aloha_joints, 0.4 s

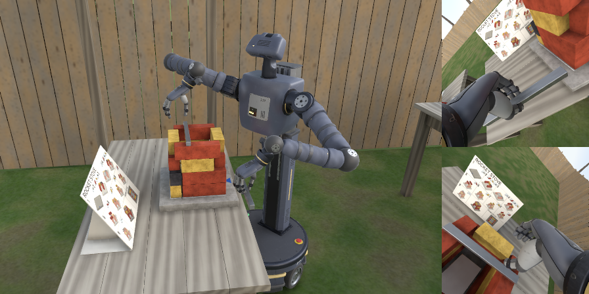R joints 123 48 -97 123 82 -101 100, 466 -202 385, -1 1 -100, 87 -50 -1, 58, tips 15 10 125, 21 83 126, 5 82 126, -12 82 122, -28 85 110. L joints 38 59 -36 119 68 -69 5, 492 226 183, 1 0 -100, -77 64 -1, 14, tips 16 -29 124, 23 -58 126, 4 -58 125, -12 -58 122, -27 -54 109. Torso joints 648. Base. Camera 1464 1002 951, -66 -62 -43, -68 73 0
[0.664, 1.033, -0.632, 2.071, 1.180, -1.203, 0.093, 0.15, 0.016, -0.029, 0.124, 0.023, -0.058, 0.126, 0.004, -0.058, 0.125, -0.012, -0.058, 0.122, -0.027, -0.054, 0.109, 2.155, 0.838, -1.701, 2.144, 1.437, -1.755, 1.739, 0.60, 0.015, 0.010, 0.125, 0.021, 0.083, 0.126, 0.005, 0.082, 0.126, -0.012, 0.082, 0.122, -0.028, 0.085, 0.110, 0.648, 0.000, 0.000, 0.000]

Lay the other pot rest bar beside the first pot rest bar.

[0.873, 0.955, -0.618, 2.217, 1.239, -1.453, 0.309, 0.00, 0.017, -0.057, 0.113, 0.020, -0.041, 0.118, 0.005, -0.051, 0.122, -0.012, -0.054, 0.120, -0.027, -0.055, 0.109, 2.210, 1.114, -1.687, 2.084, 1.416, -1.657, 1.253, 0.78, 0.015, 0.003, 0.124, 0.021, 0.092, 0.126, 0.004, 0.092, 0.126, -0.013, 0.092, 0.122, -0.028, 0.093, 0.108, 0.648, 0.000, 0.000, 0.000]
